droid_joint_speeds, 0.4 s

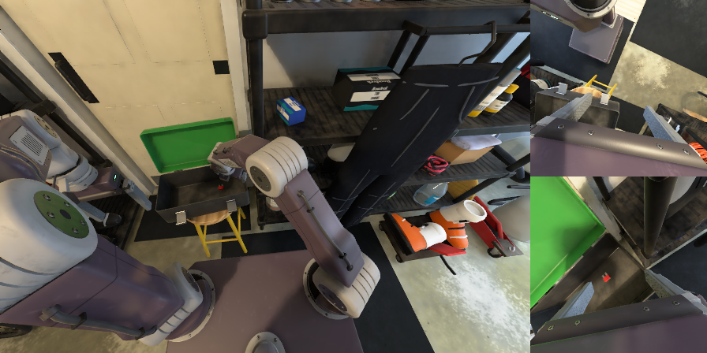R joints -38 43 86 -27 32 -99, 516 93 828, 43 3 -90, -33 -92 -20, 109. L joints 38 -1 106 0 75 -27, 284 360 1000, 1 0 -100, -18 98 0, 110. Torso joints 531. Head -6 52. Camera 16 -6 1445, 61 -7 -79, -10 -99 0

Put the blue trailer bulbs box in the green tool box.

[0.20, -0.69, 0.47, 0.31, 0.30, 0.55, 0.00, 0.00, 0.00, 0.00, 0.00, 0.00, 0.00, 0.00, 0.000, 0.00, 0.00]
